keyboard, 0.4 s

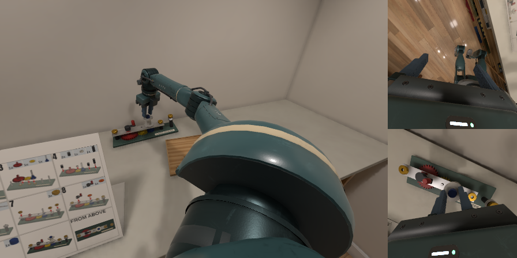R -242 365 679, -28 95 15, 54 2 84, 29. L -374 153 -242, 0 100 0, 41 0 91, 110. Base. Head -66 34. Camera 491, 0 56 83, 100 0 0

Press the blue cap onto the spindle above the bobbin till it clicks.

R> d8 r39 s13 z40
